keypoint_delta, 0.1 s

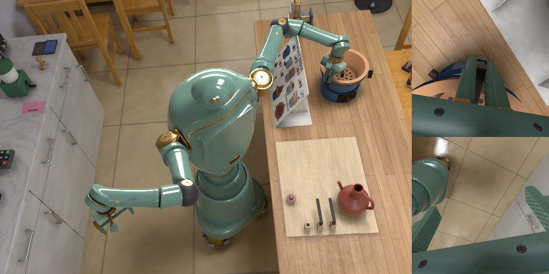R -492 1389 554, 0 100 0, -78 0 -62, 110. L 416 1624 1344, -18 97 -16, -67 0 74, 12. Base. Camera 1821, -10 84 54, 99 12 0

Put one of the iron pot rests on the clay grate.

R500500500 L500498500484501518515501483 B500500500
